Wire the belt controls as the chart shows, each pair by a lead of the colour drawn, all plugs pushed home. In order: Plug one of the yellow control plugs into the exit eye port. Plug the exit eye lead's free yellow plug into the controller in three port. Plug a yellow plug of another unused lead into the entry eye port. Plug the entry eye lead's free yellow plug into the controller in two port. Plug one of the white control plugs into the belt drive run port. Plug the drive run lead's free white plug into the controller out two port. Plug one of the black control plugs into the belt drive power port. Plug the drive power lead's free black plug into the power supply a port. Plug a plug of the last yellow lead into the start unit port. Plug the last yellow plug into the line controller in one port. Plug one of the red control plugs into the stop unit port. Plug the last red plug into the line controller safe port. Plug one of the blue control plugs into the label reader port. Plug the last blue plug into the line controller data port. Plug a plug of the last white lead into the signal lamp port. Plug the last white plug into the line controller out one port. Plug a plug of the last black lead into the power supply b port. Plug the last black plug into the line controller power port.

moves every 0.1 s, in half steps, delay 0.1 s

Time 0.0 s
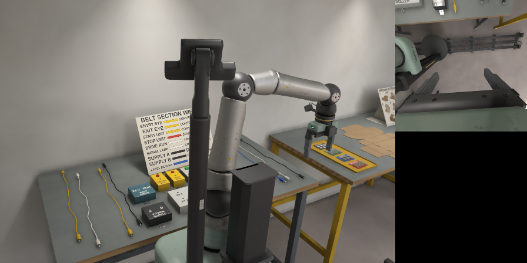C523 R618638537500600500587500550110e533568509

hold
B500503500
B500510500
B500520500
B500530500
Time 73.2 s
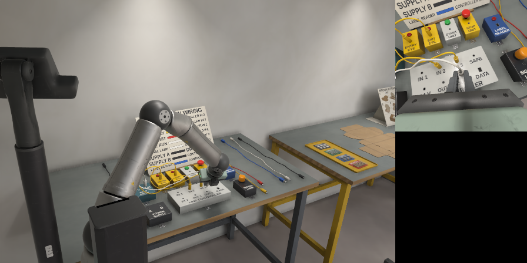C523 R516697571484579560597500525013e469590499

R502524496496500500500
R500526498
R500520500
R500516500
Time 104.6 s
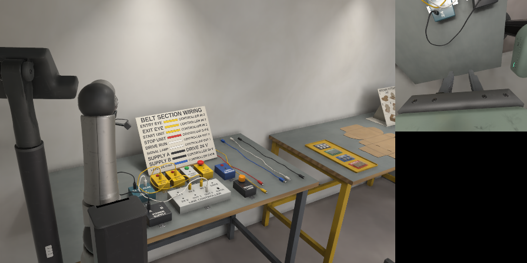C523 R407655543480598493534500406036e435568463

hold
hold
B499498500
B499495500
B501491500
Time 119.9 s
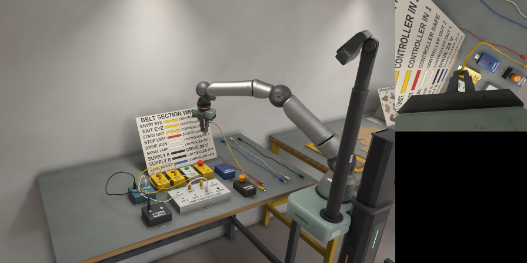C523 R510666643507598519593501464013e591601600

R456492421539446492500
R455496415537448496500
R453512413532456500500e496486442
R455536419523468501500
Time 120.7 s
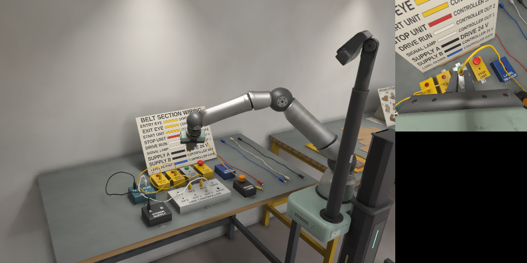C523 R495681615491583555599500516013e585602581

R500566497500500500500
R500546500
R501532502
R501518502
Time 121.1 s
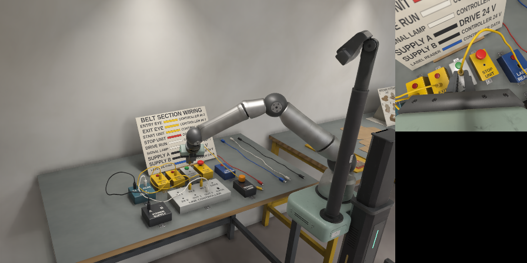C523 R495695615491583555599500516013e581606580

R500510500
hold
hold
hold
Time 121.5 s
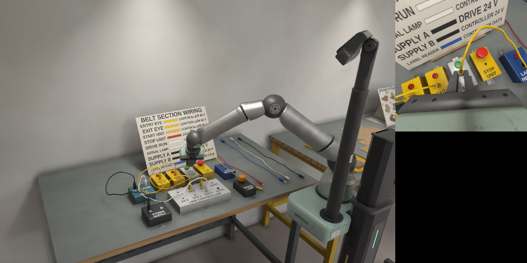C523 R495697615491583555599500516013e581606580

R503512500502500499500
R506522498503500498500
R503524498
R500520497
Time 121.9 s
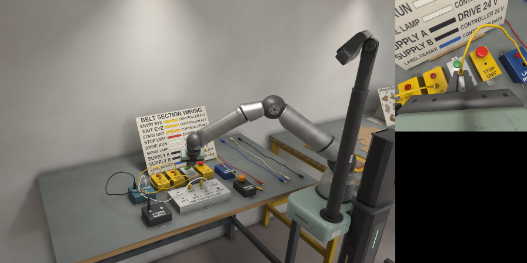C523 R496700614492582556599499516013e580608579

R500516500
R500514500
R500514500
R500518500499500498500
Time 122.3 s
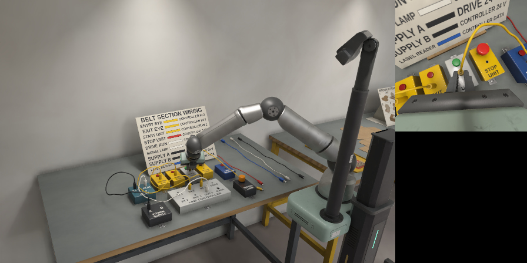C523 R496703614491582556599499516013e579609579

R500524500e494512509
R500526500499500498500e494512509
R500524500
hold
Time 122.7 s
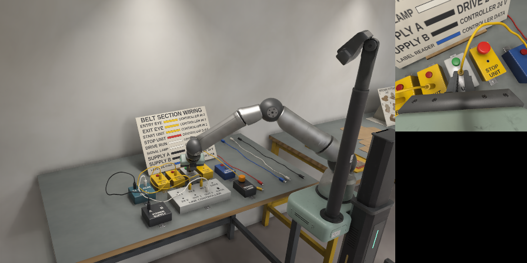C523 R496705615492582557599499516013e578610580

R502512499
R502506499
hold
hold
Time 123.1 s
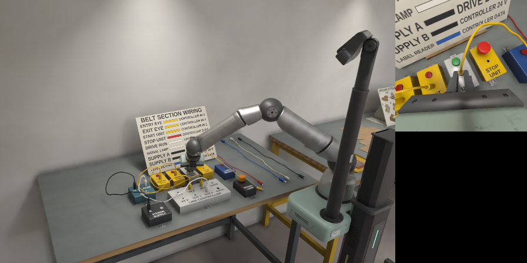C523 R496705615492582557599499516013e578610580

R502506499499500498523
hold
hold
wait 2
R500504500
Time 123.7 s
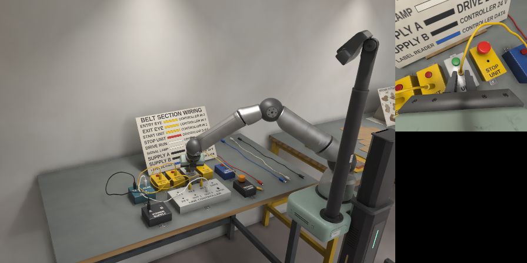C523 R496706614492582556599498516036e578610580

hold
hold
R501494494
R502482489
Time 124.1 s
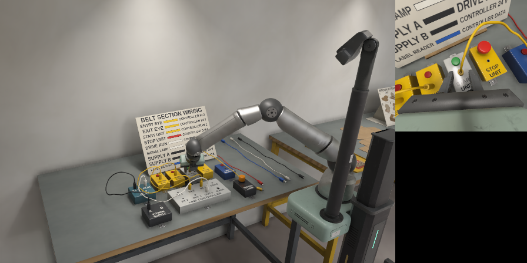C523 R496705614492582556599498516036e578610580

R502462482
R504438475
R504416478
R502402486
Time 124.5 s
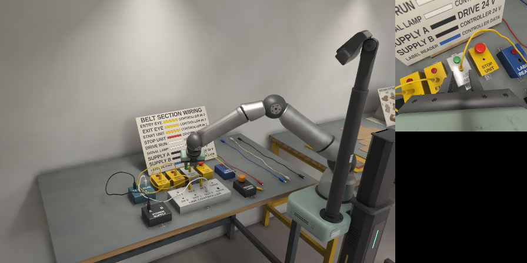C523 R497692609492582556599498516036e582603578

R499392496
R500380500
R520388498494500499500
R550406492486498498500
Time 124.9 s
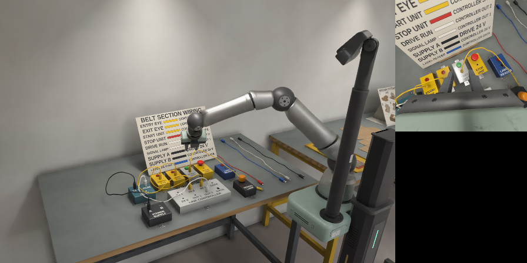C523 R498667608492583555599498517036e590594577

R584432487475498496500
R609468482461498493500
R622496478451496490500
R623514477446494489500
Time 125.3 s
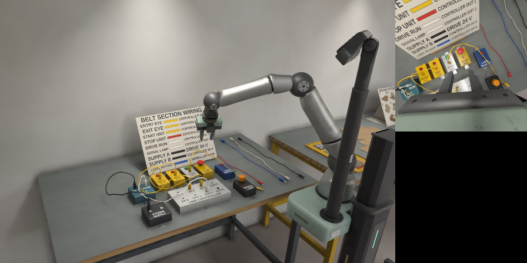C523 R521658605495595530598499520036e611579582

R623526477440494488500
R622534478436494486500
R617542479435494484500
R611550481436496482500e531502547
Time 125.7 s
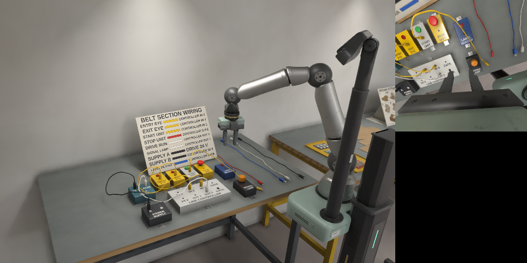C523 R547665600504599485597500525036e627573588

R607558481439496482500
R603568484440494484500
R592580484442494484500
R578592489447496484500
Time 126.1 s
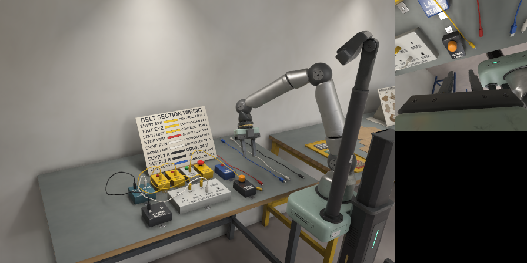C523 R570679596516581444596500529036e627578602

R560594492458496485500
R539590492469498490500
R521578495480498492500
R510558500489498495500
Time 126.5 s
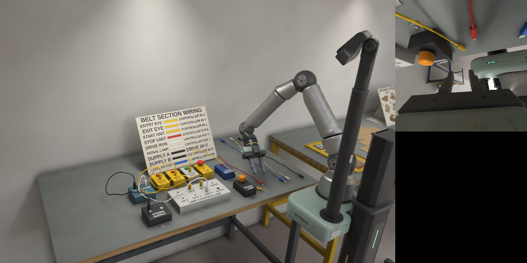C523 R579699594524563426595500531036e619592620

R504536499
R502518499
R500508500
hold
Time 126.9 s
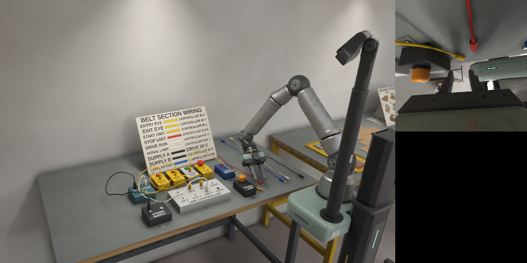C523 R580704594525561425595500531036e617595623

hold
hold
R503516490500500500506
R506534484
R504540485
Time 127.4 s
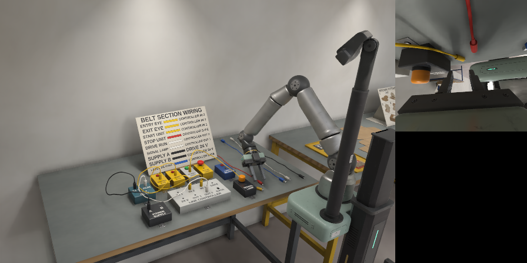C523 R580707593525561425595500531042e615597624

R501540492
R500534497
R500524500
R500512500
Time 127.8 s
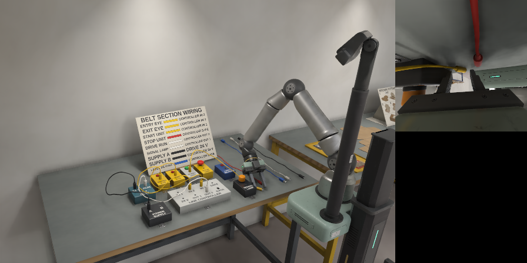C523 R580714591525561425595500531042e612602627

hold
hold
R500500500501500502475
hold
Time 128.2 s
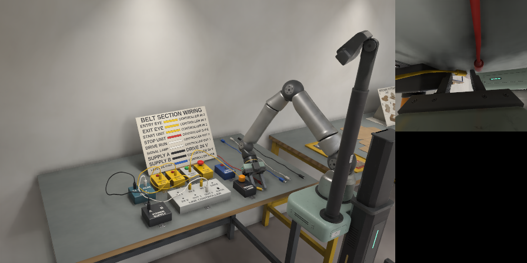C523 R580715591525561425595500531041e612602627

hold
hold
hold
hold
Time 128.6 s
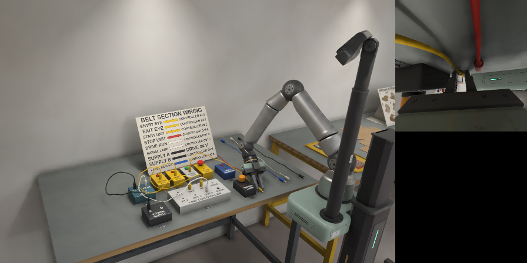C523 R580715591524562425595500531017e612602627

hold
hold
R500500500500500500483
hold
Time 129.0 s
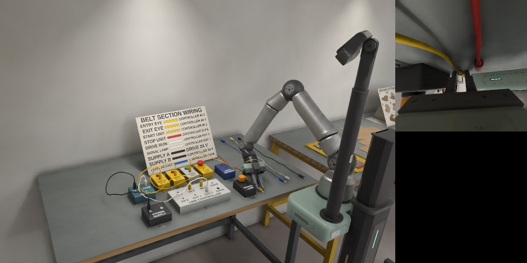C523 R580715591524562425595500531015e612602627

hold
hold
R500490500
R500472500
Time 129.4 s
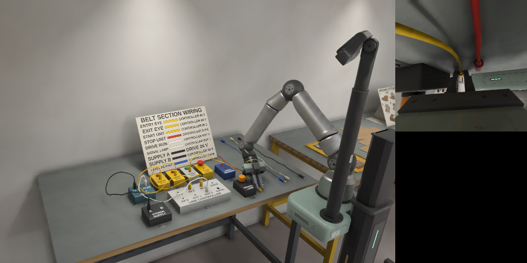C523 R580715591524562425595500531013e613601626

R500442500
R500408500
R499386498
R493378497502500499500
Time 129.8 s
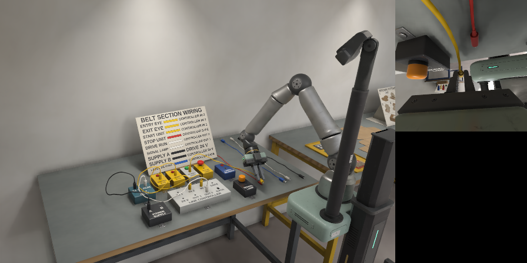C523 R580696591524562426595501531013e621589617

R477382494511498502500
R452392487523496508500
R426408479534494513500
R407426475542494514500
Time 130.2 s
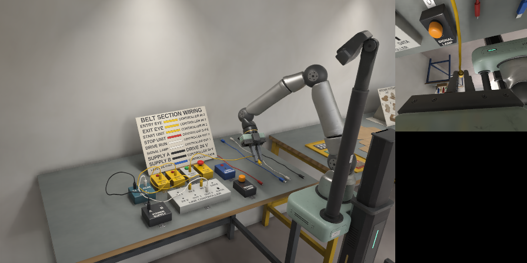C523 R570672589522575438594500534013e628577600

R396442473549494517500
R387452472551494520500
R382462471556494524500
R379470470560492526500
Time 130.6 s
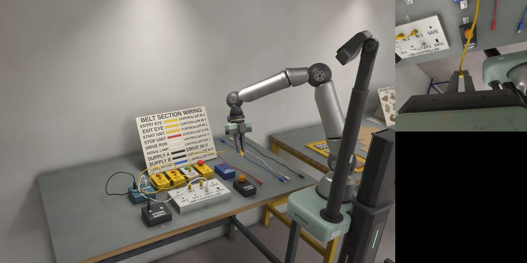C523 R546661583512596473592499538012e624575588

R376476470560492526500
R373482472560492529500
R372490470558492530500
R370494469555492530500
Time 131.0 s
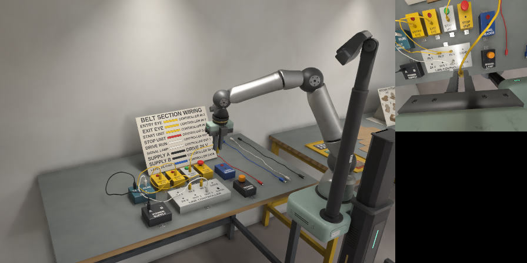C523 R518656576492598518590500544012e611579578

R370506472551492528500e414552448
R373518472546494524500e410564446
R387540475539494521500
R409572478529496516500
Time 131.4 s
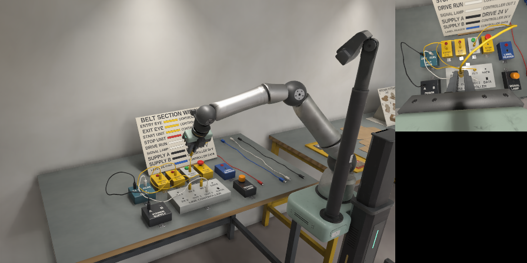C523 R491660569474584548588500548012e592592566

R442598487517498510500
R474614498
R495610503
R502592503500498500500
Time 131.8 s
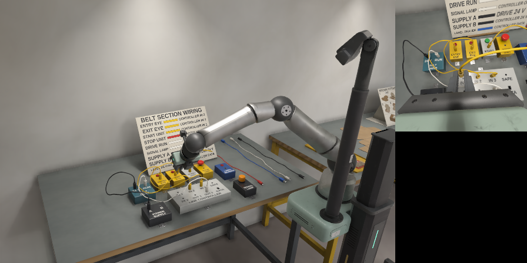C523 R483680568470579554587500548012e583602561

R501570502
R500550500
R500534500
R503520500
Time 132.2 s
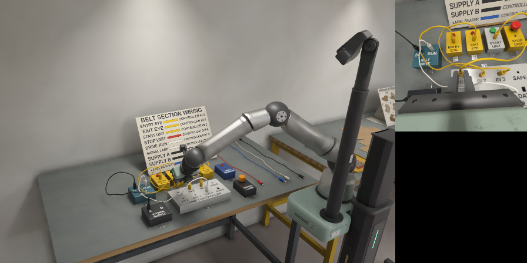C523 R483694568470579554587500549012e579608559

R501510502
R500504500
hold
hold
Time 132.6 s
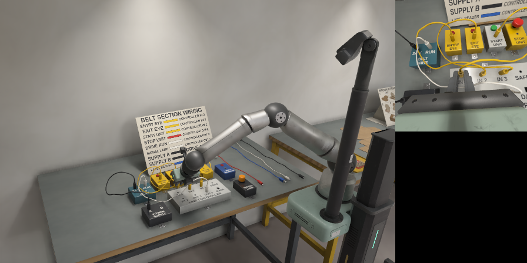C523 R484696568470579554587500549012e579608559

hold
hold
R500504500511500505500
R500510500521500509500e497512471
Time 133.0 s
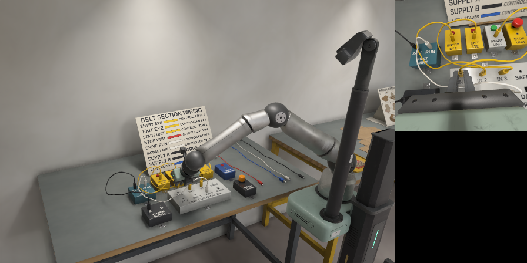C523 R484696568469576556587500549012e579609558

R500512497527500510500e496516463
R502512499525500512500
R502512499516500508500
R500514500
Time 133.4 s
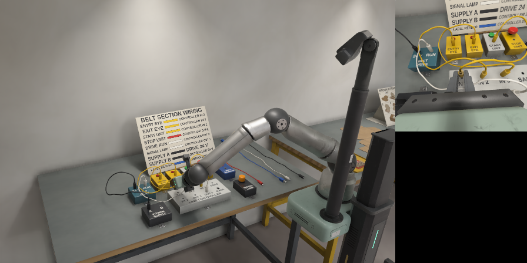C523 R484699567463563568587498549012e578612551

R501516502
R500514500
R500514500
R500514500
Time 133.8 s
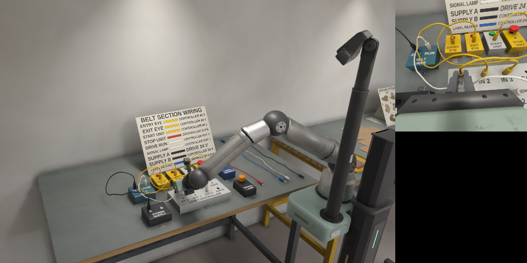C523 R484701568463563568587499549012e577614550

hold
R501514502
hold
hold
R501502502
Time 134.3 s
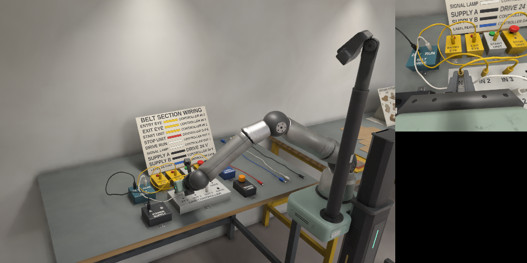C523 R484701567462562569587499549012e577614549

R501492502
R498490504503500500500
R498496501507500503500
R500506500
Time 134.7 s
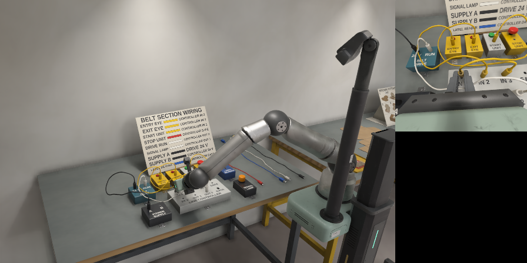C523 R484700568462561570587498549012e577614549

R500510500503500500500
R500512500
R500514500
R500516500
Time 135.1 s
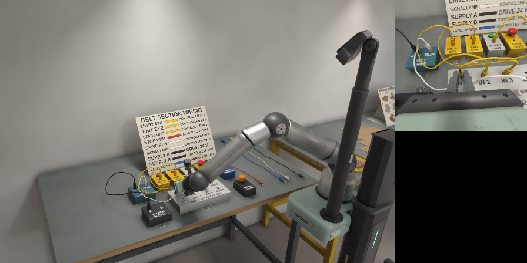C523 R484701568462559571587498549012e577615548

hold
hold
hold
R498504501
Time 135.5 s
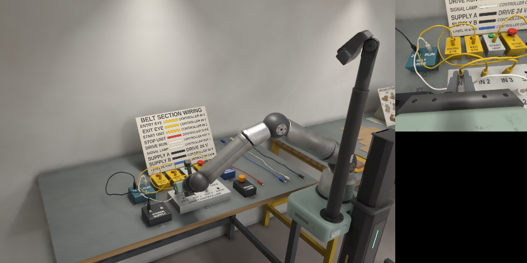C523 R484701568462559571587498549012e577615548

R498494501
R500492503501500502500
R500496503505500504500
R498506501
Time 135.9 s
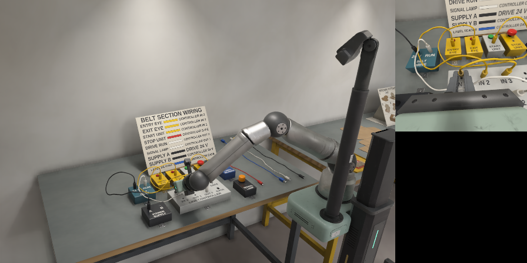C523 R484700568462558572587498549012e577614548

R500510500503500500500
R502512499
R500514497
R500514500
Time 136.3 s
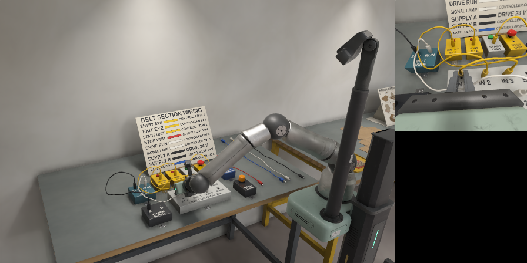C523 R484701568461556573587498549012e577616546

hold
hold
R500490503
R500472503497498500500
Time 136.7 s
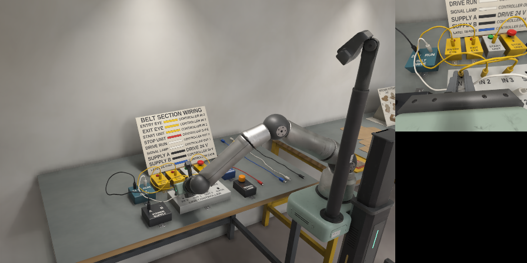C523 R484701568461557573587497549012e577615547

R498468504498490501500
R499484498500480500500
R500492500500474500500
R500492500500474500500
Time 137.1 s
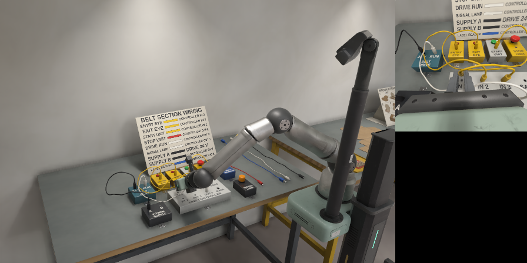C523 R483697568452557566580498560012e581608549

R500494500500474500500
R500496500500476500500
R502496499500486500500
hold
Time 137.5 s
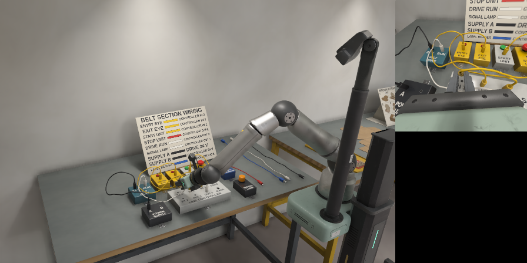C523 R484695568442557558569498572012e584603550

hold
hold
R500504500491500491500
R500506500484500484500
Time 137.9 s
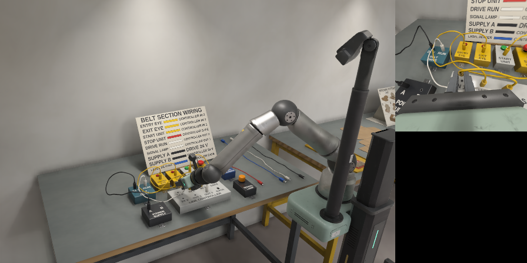C523 R484696568443560556569498572012e584602552

R500506503483500483500
R500506500481500484500
R500506500481500484500
R500506500483500483500
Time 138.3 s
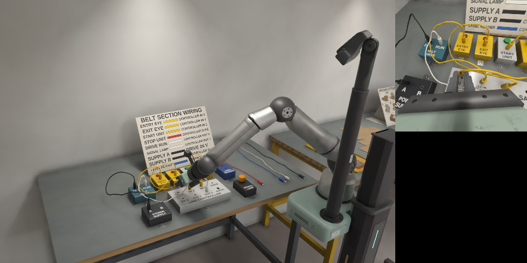C523 R484697568452574547569499572012e584602560

R500506500483500483500
R500506500481500484500
R500510500489500491500
R500516500
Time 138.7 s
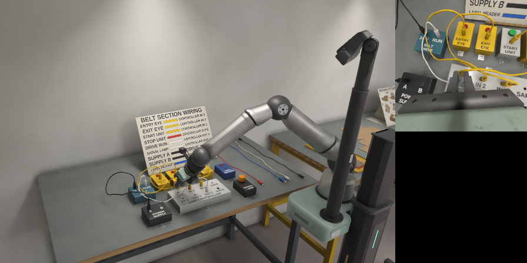C523 R484699568461584538569500572012e582603567

R500516497
R501514502
R500514500
R500514500
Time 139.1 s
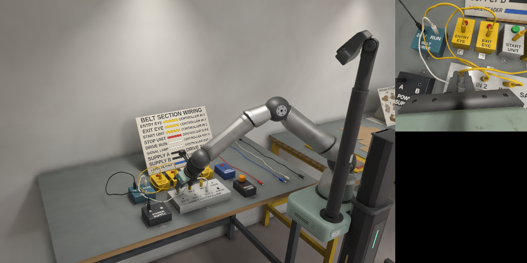C523 R484701568460583538569500572012e581605566

R500512500499500498500
hold
hold
R500518500
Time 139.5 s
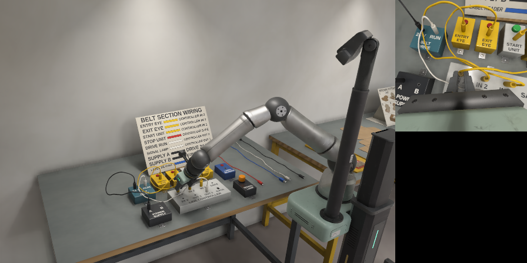C523 R484702568460584538569500572012e581605566

R500524500
R500524500
R500518500
R502508499
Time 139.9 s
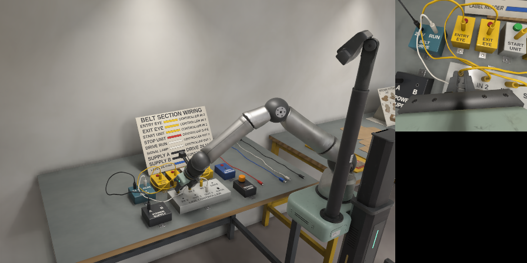C523 R484703568460583538569500572012e580606566

R502502499
hold
hold
R502502499500500500524
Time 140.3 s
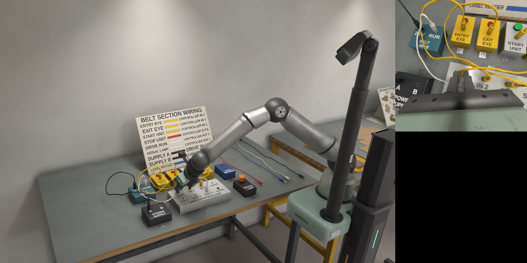C523 R484703568460584538569500572012e580605566

hold
hold
hold
R500492497
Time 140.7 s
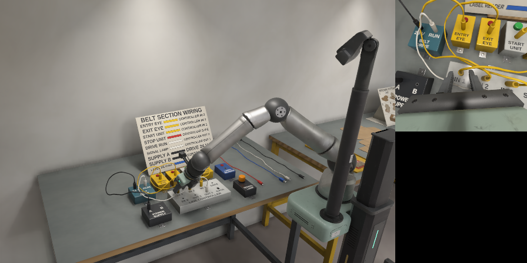C523 R484704568460584538569500572036e580605566

R507482493e507490507
R514462488
R517440483
R516422484
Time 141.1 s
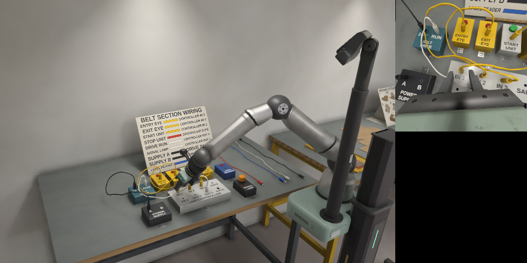C523 R486695565460583538569500572036e584600567

R510416490
R506404498
R506388501
R529392509499502498500
